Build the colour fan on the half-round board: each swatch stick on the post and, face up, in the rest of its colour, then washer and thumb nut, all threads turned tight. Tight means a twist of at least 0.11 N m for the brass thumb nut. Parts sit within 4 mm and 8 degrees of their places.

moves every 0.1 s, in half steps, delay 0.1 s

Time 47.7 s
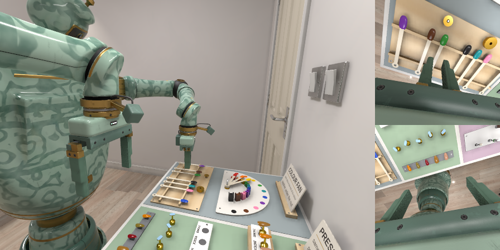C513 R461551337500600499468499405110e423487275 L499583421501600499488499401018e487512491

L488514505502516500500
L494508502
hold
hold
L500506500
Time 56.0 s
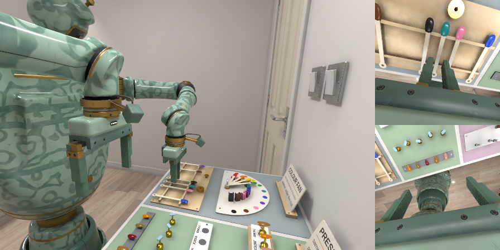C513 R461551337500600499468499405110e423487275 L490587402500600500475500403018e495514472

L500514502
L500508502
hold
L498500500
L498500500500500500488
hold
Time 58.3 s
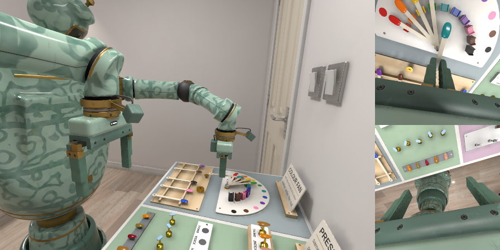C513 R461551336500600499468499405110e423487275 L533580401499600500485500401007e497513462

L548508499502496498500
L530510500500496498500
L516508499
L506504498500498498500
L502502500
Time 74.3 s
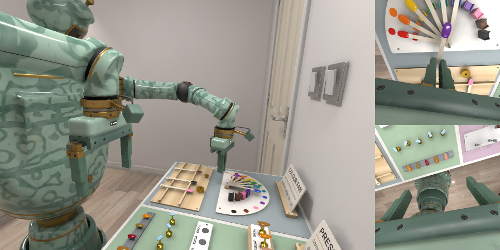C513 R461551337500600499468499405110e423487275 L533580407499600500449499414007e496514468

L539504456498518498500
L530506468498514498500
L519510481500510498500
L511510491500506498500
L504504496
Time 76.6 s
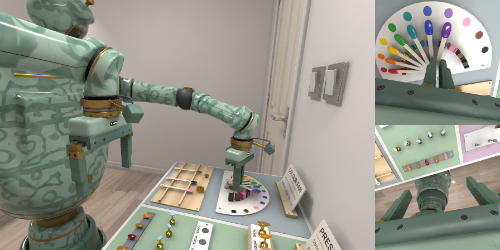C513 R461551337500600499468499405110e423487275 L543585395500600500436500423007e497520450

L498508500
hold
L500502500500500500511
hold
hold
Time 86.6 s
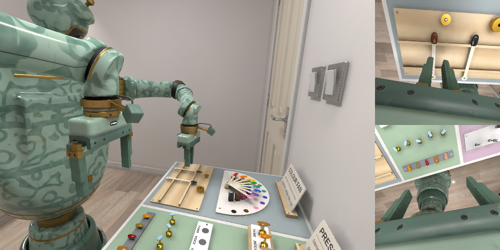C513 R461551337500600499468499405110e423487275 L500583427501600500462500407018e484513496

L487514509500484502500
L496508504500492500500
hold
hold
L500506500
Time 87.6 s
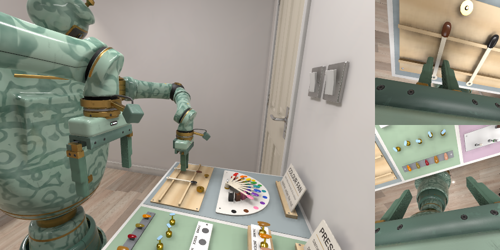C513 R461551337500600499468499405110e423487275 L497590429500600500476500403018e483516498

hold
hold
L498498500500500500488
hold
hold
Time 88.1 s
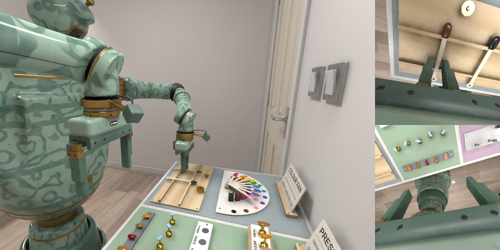C513 R461551337500600499468499405110e423487275 L497590429500600500476500403017e483516498

hold
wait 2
L502494498
L506486496500502500500
L515478485500510500500
L528474474500520500500
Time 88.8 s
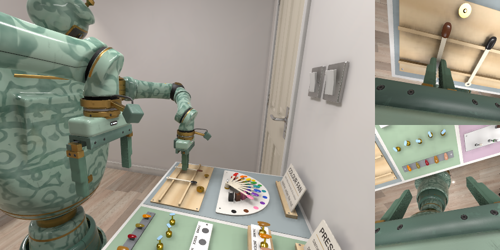C513 R461551337500600499468499405110e423487275 L498588429500600500474500403007e483516497

L540476460500528500500
L553478451500536500500
L561480443500538500500
L564482440500538500500
L564486440500538500500
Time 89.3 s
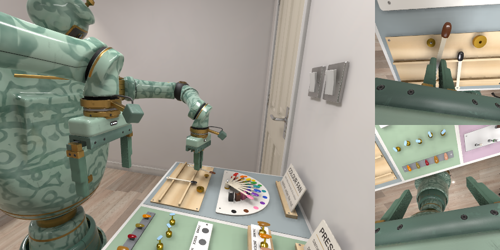C513 R461551337500600499468499405110e423487275 L512582416499600500447500415007e490514486

L566488440500538498500
L566492440498538498500
L562496441498538498500
L555500449500536498500
L547502457500536498500
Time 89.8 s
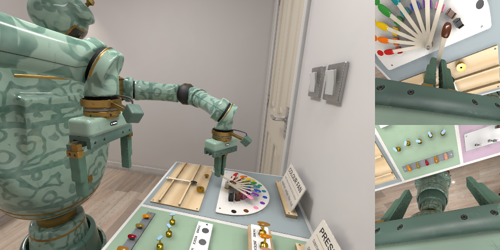C513 R461551337500600499468499405110e423487275 L530580400499600500420500440007e497516465

L538504466500538498500
L530508474500538498500
L519508485498532498500
L508508492498524498500
L504504498500512498500
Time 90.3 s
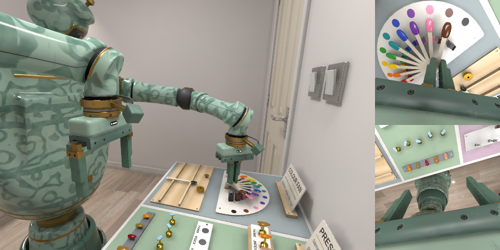C513 R461551336500600499468499405110e423487275 L538581392500600500406500467007e497520452

hold
hold
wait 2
L498502500
L498506500
L498508500
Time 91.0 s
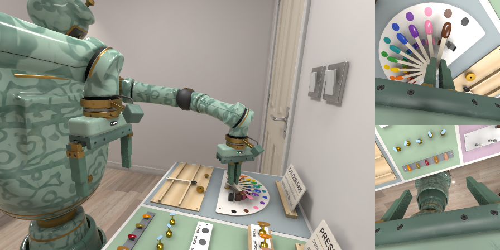C513 R461551337500600499468499405110e423487275 L538582392500600500404500472007e497520451

L500508502
L500508502
L498506500
L498504500
hold
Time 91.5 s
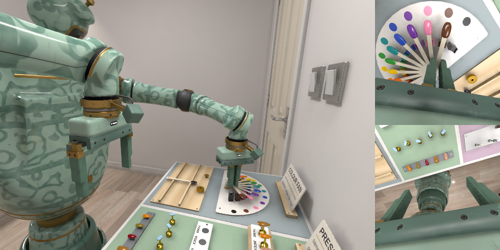C513 R461551337500600499468499405110e423487275 L538584392500600500404500472007e497522451

hold
hold
L500500500
L500504500
L498506500
L498504500
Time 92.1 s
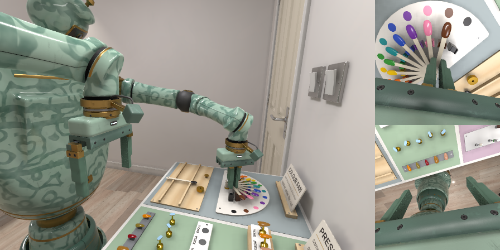C513 R461551336500600499468499405110e423487275 L538585392500600500404500472007e497522451

L500502500
L500500500500500500511
hold
hold
hold
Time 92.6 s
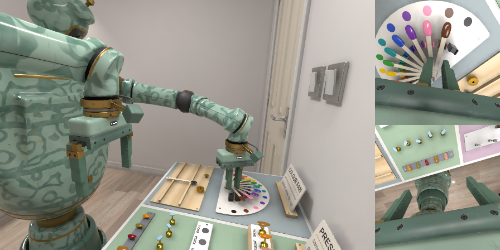C513 R461551336500600499468499405110e423487275 L538586392500600500404500472018e497523451

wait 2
L496492502
L490484503500498500500
L473478510500484500500e502478526
L455476517500468500500e502472542
L436480524500462500500e499474552
L422486530500462502500
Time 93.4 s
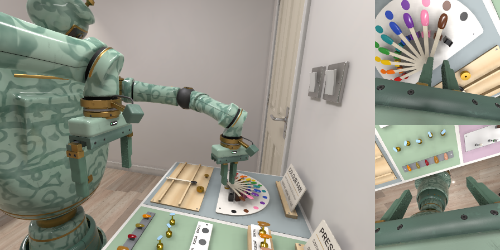C513 R461551336500600499468499405110e423487275 L534583393501600500407501464018e497519457

L414490533500462502500
L410496533500460502500
L410500533500460502500
L412506533500460502500
L420510531500460502500
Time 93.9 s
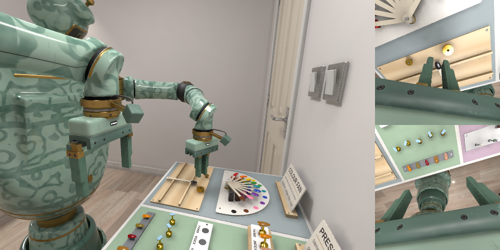C513 R461551337500600499468499405110e423487275 L510580402501600500428500430018e495513472

L430512526500460502500
L445516521502462502500
L459518516502462502500
L475516509500462500500
L488512505500464500500
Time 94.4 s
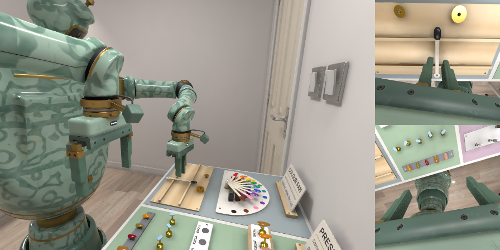C513 R461551336500600499468499405110e423487275 L493584409500600500459500409018e493513479

L494506502500478500500
L498502500
hold
hold
L500506500
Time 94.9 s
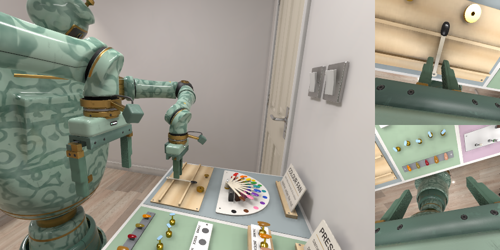C513 R461551337500600499468499405110e423487275 L492586409500600500475500403018e493513479

L500514502
L500516502500498500500
L500514500
L498508500
hold
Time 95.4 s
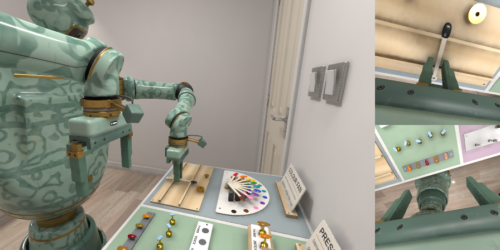C513 R461551337500600499468499405110e423487275 L492590409500600500476500403018e493515479

L500500500
L500500500500500500488
hold
hold
hold
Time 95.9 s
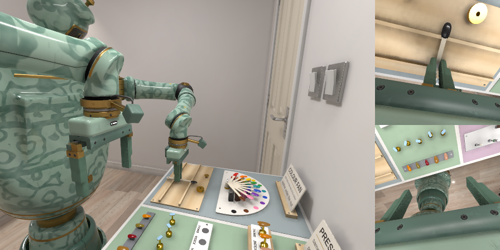C513 R461551337500600499468499405110e423487275 L492590409500600500476500403007e493515479

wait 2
L500494500
L502490500500502500500
L508484496500508500500
L516480493500516500500
L527480490500528500500
L537480486500536500500
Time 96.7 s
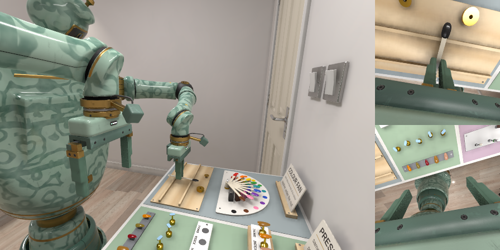C513 R461551337500600499468499405110e423487275 L493588409500600500471500404007e493514478

L545480481500538500500
L551482477500538500500
L555484477500538500500
L557486477500538500500
L557490477500540498500
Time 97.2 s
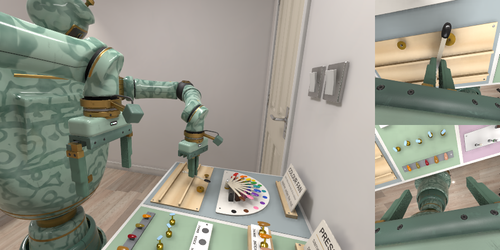C513 R461551336500600499468499405110e423487275 L507582403500600500438500421007e495513473

L558492475498540498500
L558492475498538500500
L555494477500538500500
L553498479500538498500
L547500481500538498500
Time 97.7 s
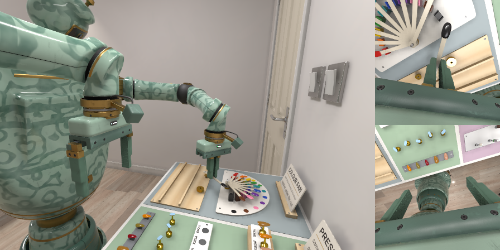C513 R461551337500600499468499405110e423487275 L523580397499600500414499449007e497516463

L541502484500540498500
L533504486498540498500
L527504490498538498500
L519506491500536498500
L510506495500530498500
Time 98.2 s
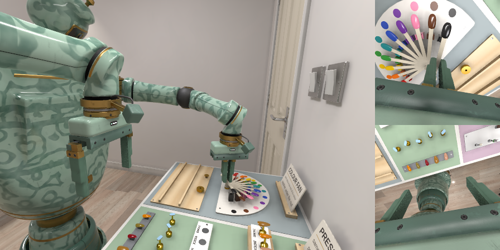C513 R461551337500600499468499405110e423487275 L534581392499600500401499484007e497519455

L504506498500522498500
L502502500500512500500
hold
hold
hold
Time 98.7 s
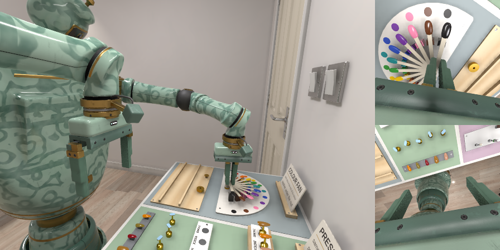C513 R461551336500600499468499405110e423487275 L535582391500600500400500502007e497521453

hold
L500502500
L500506500
L498508500
L498508500
L498508500
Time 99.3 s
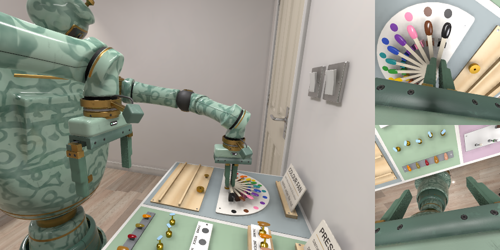C513 R461551336500600499468499405110e423487275 L535583391500600500400500501007e497522452

L500506500
hold
hold
hold
L498502500
L498506502
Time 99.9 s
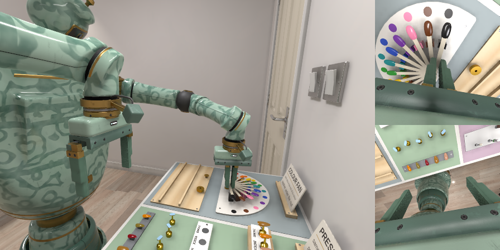C513 R461551336500600499468499405110e423487275 L536585391500600500400500501007e497523452

hold
L500502500500500500511
hold
hold
hold
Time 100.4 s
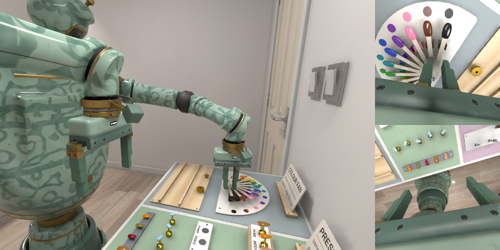C513 R461551336500600499468499405110e423487275 L536586391500600500400500501018e497523452

hold
hold
L494486508
L489474517
L475472543
L460476566500500500510
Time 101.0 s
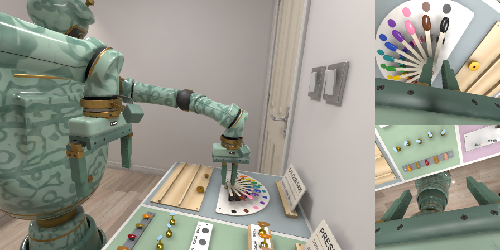C513 R461551336500600499468499405110e423487275 L534582394500600500400500502018e497522455

L451488581
L447500585500500500500
L451514577
L460524564
L476526541
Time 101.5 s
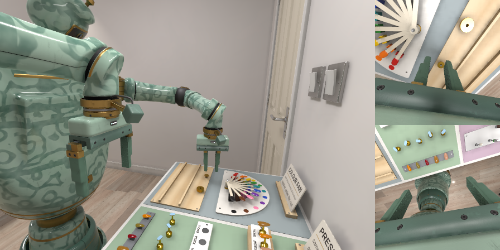C513 R461551337500600499468499405110e423487275 L522582413501600500400501502028e492520479

L487522519
hold
L498502502
hold
hold
L500506500
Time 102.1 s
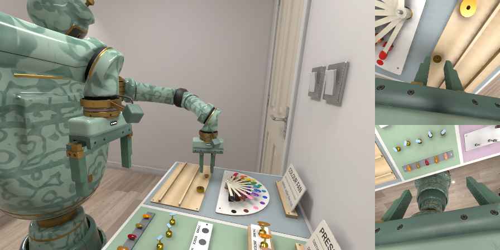C513 R461551337500600499468499405110e423487275 L519586419500600500400500501028e490522484

L500514498
L500516498
L500512498
L500506500
L498502500
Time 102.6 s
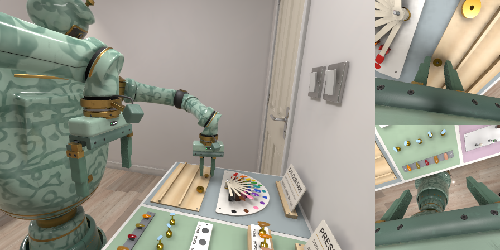C513 R461551337500600499468499405110e423487275 L519589418500600500400500502028e490524484

hold
hold
L500500502500500500481
hold
hold
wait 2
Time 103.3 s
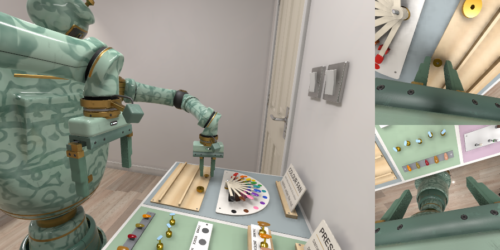C513 R461551337500600499468499405110e423487275 L519590419500600500400500502028e490524484

hold
hold
hold
L504484494
L513466485
L534456464
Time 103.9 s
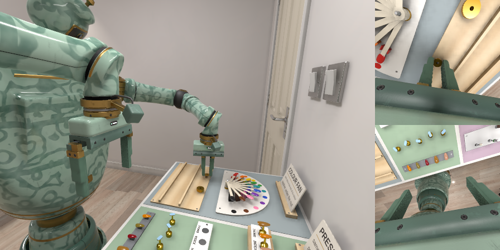C513 R461551337500600499468499405110e423487275 L520588418500600500400500501017e490523483

L549460445
L560472435
L558486437
L541502456
L521512475
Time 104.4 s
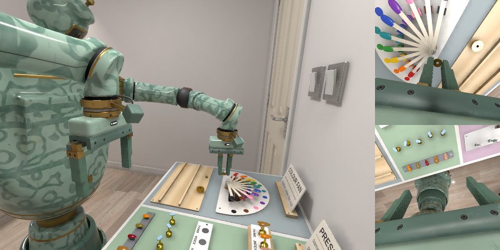C513 R461551336500600499468499405110e423487275 L532580404499600500400499502017e496520466

L509510490
hold
hold
L500500502
hold
hold
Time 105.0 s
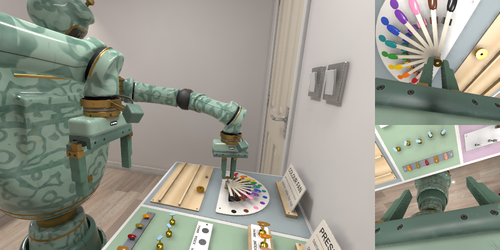C513 R461551337500600499468499405110e423487275 L535582401500600500400500502017e496521462

hold
L498502500
L500506500
L500508500
L498508498
L498508500
